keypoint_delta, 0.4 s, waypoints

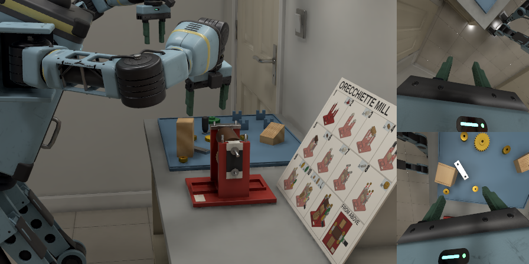R 19 390 1551, -6 97 25, 89 -6 46, 87. L -155 287 2113, 0 100 1, -83 1 -55, 47. Base. Camera 543, 0 28 96, 100 1 0

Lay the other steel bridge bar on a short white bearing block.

R508513551536500409435511506 L500500500 B500500500
